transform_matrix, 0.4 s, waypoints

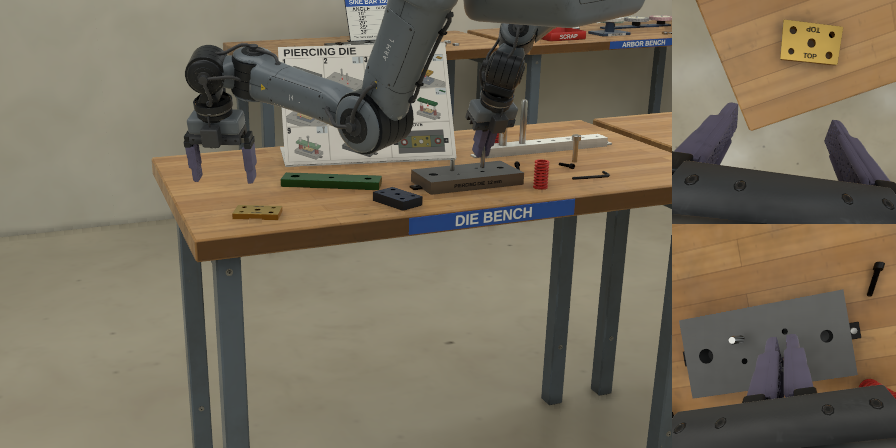R 356 -407 78, 36 -23 -90, -53 -85 0, 8. L 559 178 116, 11 -22 -97, -88 -48 1, 94. Base. Camera -628 1274 566, 61 -73 -32, -77 -64 -1
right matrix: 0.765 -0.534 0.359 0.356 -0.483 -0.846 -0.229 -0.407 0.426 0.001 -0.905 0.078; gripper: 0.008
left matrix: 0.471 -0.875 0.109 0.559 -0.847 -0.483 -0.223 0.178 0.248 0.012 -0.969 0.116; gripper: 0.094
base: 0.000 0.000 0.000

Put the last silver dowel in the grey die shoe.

right matrix: 0.765 -0.534 0.359 0.355 -0.483 -0.845 -0.228 -0.408 0.426 0.001 -0.905 0.067; gripper: 0.000
left matrix: 0.471 -0.875 0.109 0.559 -0.847 -0.483 -0.223 0.177 0.248 0.012 -0.969 0.116
